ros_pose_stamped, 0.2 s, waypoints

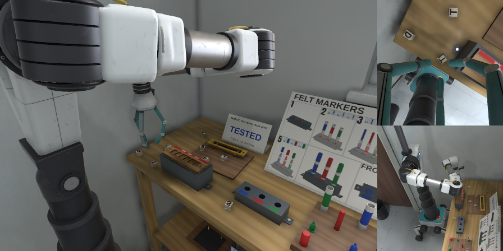R 333 105 105, 0 0 -100, 6 -100 0, 38, tips 0 -25 200, 21 13 199, -22 13 199. Camera -90 -539 568, 62 63 -47, 70 -72 -5
pose: {position: {x: 0.3326, y: 0.1052, z: 0.1050}, orientation: {x: -1.000, y: -0.030, z: -0.002, w: 0.001}}
gripper: {position: 0.0377}
thumb: {thumb_x: 0.0000, thumb_y: -0.0253, thumb_z: 0.1996}
index: {index_x: 0.0215, index_y: 0.0128, index_z: 0.1994}
middle: {middle_x: -0.0220, middle_y: 0.0127, middle_z: 0.1994}

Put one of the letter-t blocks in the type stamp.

pose: {position: {x: 0.3326, y: 0.1048, z: 0.0892}, orientation: {x: -1.000, y: -0.030, z: -0.002, w: 0.001}}
gripper: {position: 0.0378}
thumb: {thumb_x: 0.0000, thumb_y: -0.0258, thumb_z: 0.1999}
index: {index_x: 0.0222, index_y: 0.0131, index_z: 0.1988}
middle: {middle_x: -0.0221, middle_y: 0.0131, middle_z: 0.1988}
